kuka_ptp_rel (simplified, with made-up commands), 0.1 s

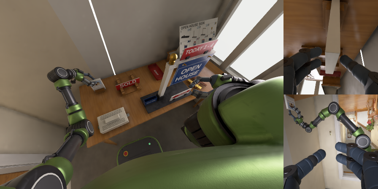R joints 80 15 140 114 -108 -119, 248 -324 1076, 18 97 -16, -98 19 1, 16, tips 0 -17 145, 12 16 146, -12 16 146. L joints 8 32 90 31 -81 -167, 687 172 835, 0 -57 -82, 100 2 -1, 32, tips 0 25 146, 12 -24 147, -12 -24 147. Torso joints 428. Base. Camera 98 -24 1420, 50 -18 -85, -34 -94 0

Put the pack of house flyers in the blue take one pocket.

R: GRIP(16.4)
L: PTP_REL {A1 -0.01, A2 -0.09, A3 -0.05, A4 0.01, A5 0.12, A6 -0.06}
